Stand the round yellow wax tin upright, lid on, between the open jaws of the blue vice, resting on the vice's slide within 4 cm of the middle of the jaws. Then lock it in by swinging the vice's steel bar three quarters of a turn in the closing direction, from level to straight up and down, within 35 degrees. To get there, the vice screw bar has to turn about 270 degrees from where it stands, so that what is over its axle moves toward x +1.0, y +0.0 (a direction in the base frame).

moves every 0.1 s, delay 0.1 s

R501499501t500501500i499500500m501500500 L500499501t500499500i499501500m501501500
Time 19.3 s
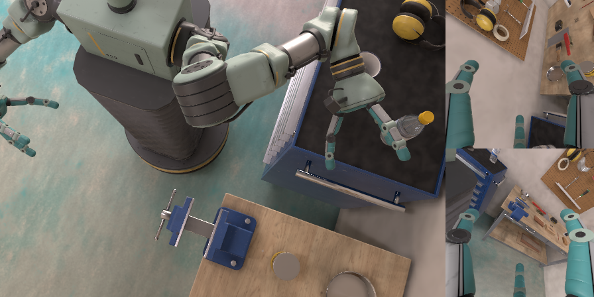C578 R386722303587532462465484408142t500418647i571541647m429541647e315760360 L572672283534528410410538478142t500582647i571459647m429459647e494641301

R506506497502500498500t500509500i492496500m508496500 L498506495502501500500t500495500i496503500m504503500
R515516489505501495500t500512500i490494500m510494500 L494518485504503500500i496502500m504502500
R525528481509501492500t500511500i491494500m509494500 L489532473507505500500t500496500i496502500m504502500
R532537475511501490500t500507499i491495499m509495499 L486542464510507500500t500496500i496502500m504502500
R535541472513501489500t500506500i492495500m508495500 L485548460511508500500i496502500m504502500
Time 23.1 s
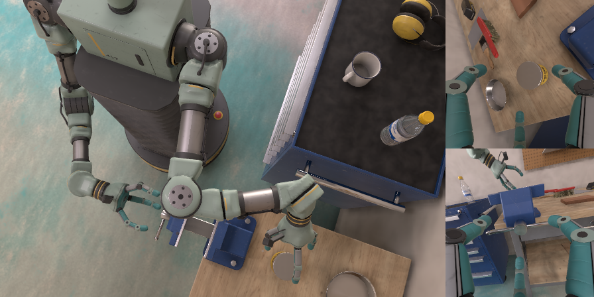C578 R448786260594500467474565428106t500439646i553531647m447531647e381796348 L549761227501575434413533536118t500566646i559466646m441466646e478715265

L499528482i496502500m504502500
L499529482500500500500t500499500
L499529483t500498500
L500526484t500499500i496502500m504502500
L500523486t500495501i490506501m510506501
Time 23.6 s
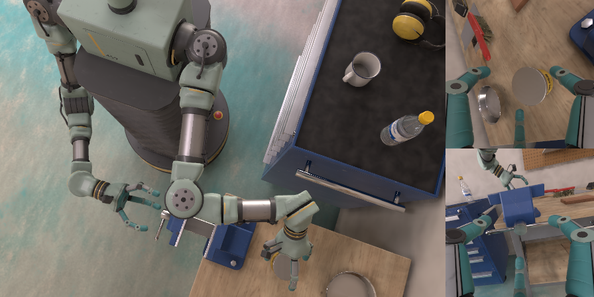C578 R448786260594500467474565428106t500439646i553531647m447531647e381796348 L549774219501575434413533537110t500564646i554469646m446469646e479727265

L500515491t500499500i501500500m499500500
Li503498500m497498500
hold
hold
hold
L499498501
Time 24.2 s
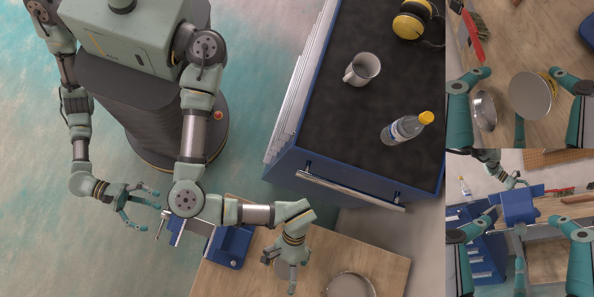C578 R448786260594500467475565428106t500439646i553531647m447531647e381796348 L549779216501575434413533536108t500562647i553469647m447469647e479732266

Lt500481500m514508500
Lt500477500m517510500
Lm515509501
Lt500486499m513508500
Lt500479496m513511500
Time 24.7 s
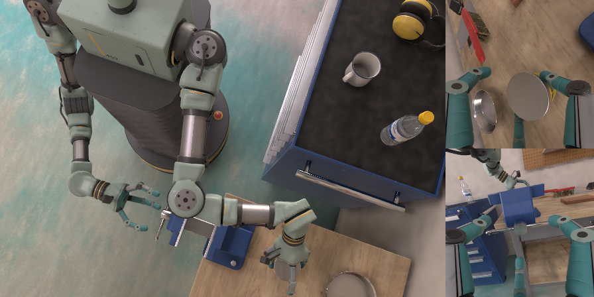C578 R448786260594500467474565428106t500439646i553531647m447531647e381796348 L549779215501575434413533536090t500546647i553469647m457473648e479732266

Lt500475494m512511499
Lt500474493
Lt500475492
hold
hold
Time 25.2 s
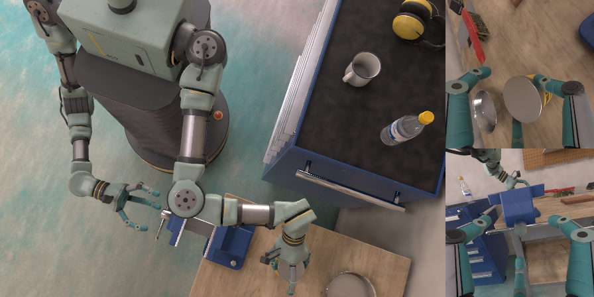C578 R448786260594500467474565428106t500439646i553531647m447531647e381796348 L549779215501575434413533536086t500534646i553469647m453465648e479732266

L499487502
L498475503500501500500
L494458504500505500500
L490447507500509500500
L486439510500513500500
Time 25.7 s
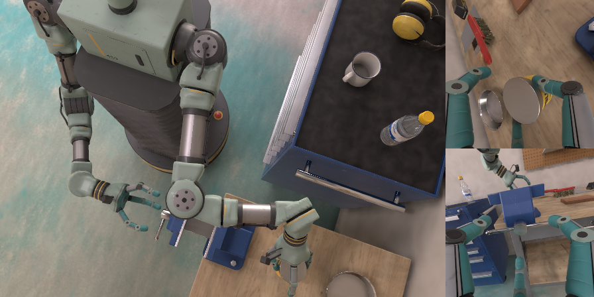C578 R448786259594500467475565428106t500439646i553531647m447531647e381796348 L548771216499575434414533539086t500532645i553469647m452464648e479728265

L482437512500516500500
L478440514500519500500
L475447514500522500500
L474459515500523500500e504441509
L473471515500524500500e504448511
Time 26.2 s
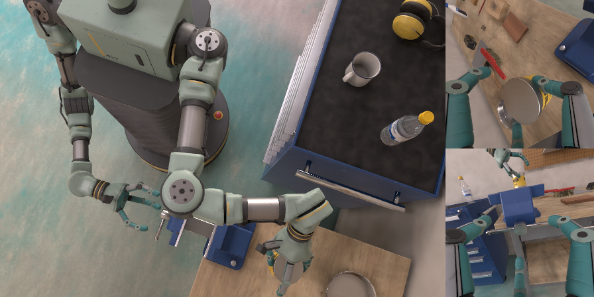C578 R448786260594500467475565428106t500439646i553531647m447531647e381796348 L539747221482575436427533560086t500532645i553469647m452464648e480703265

L473483515500524500500
L473491515500524500500
L473496515500524500500
L473497515500524500500
L473498515500523500500
